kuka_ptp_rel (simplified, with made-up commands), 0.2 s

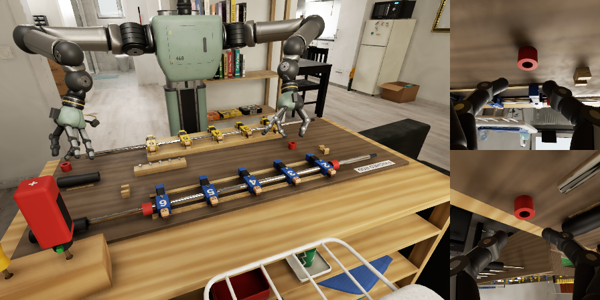R joints 121 84 -127 124 -79 -33 83, 463 -510 72, 38 -38 -84, 71 70 0, 41, tips 0 -30 144, 23 103 129, 0 28 146, -23 102 129. L joints 102 58 -111 115 -53 -20 37, 599 243 72, 51 -14 -85, 27 96 0, 41, tips 0 30 145, 23 -100 131, 0 -28 147, -23 -103 129. Torso joints 672. Base. Camera 1250 -247 424, -83 29 -47, 34 94 -2

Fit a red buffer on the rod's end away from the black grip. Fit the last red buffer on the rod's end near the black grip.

R: PTP_REL {A1 -2.76, A2 -0.90, A3 -1.07, A4 -0.73, A5 3.28, A6 -2.30, A7 0.30}
R: GRIP(40.8)
L: PTP_REL {A1 -2.16, A2 -0.74, A3 -0.51, A4 -1.64, A5 1.74, A6 -0.79, A7 -1.47}
L: GRIP(39.9)
